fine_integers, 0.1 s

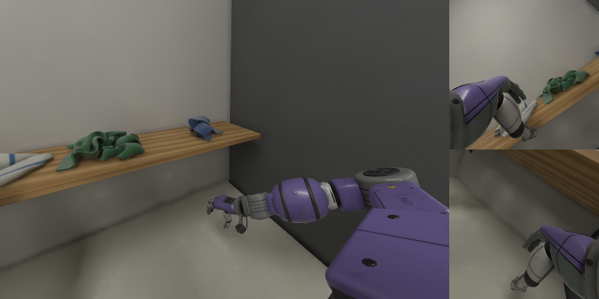R 455 -274 973, 29 9 -95, 91 28 30, 70, tips 15 4 125, 21 89 126, 4 89 125, -13 89 122. L 466 175 1311, 70 -7 -71, -70 7 -71, 63, tips 15 -8 124, 21 -86 125, 4 -86 125, -13 -86 122. Base. Head -34 24. Camera 82 -52 1467, 75 -52 -41, -56 -83 0
45538,-27410,97267,17484,23642,3663,6990,1453,419,12471,2121,8907,12563,383,8911,12534,-1282,8941,12174,46642,17526,131116,-16804,18591,-7736,6261,1535,-802,12420,2122,-8570,12532,399,-8558,12535,-1258,-8595,12163,0,0,0,-6004,4200

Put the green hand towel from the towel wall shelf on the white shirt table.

45872,-27804,96917,17493,23630,3645,7037,1453,391,12469,2117,8926,12561,386,8978,12535,-1279,8960,12174,48009,17943,133026,-17512,18949,-6953,6027,1535,-1147,12420,2121,-8365,12532,397,-8566,12531,-1260,-8529,12163,-1,1,-1,-6002,4201
